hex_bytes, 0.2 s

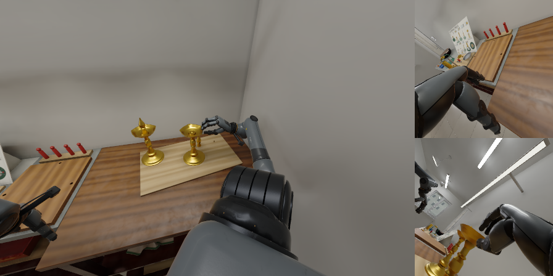R -11 405 593, -94 35 -4, -35 -93 -9, 18, tips 16 30 123, 25 64 125, 6 65 124, -13 40 66. L -496 462 164, 0 100 0, 91 0 -42, 96, tips 17 13 122, 29 -106 123, 6 -107 125, -18 -107 121. Base. Head -65 38. Camera 621, 0 61 79, 100 0 0

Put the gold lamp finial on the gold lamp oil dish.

8038C56A98927F180FC127FE7C280380583280280082A7FD800800800800800800800800800000800800800800800800800800800800800800800800800800800
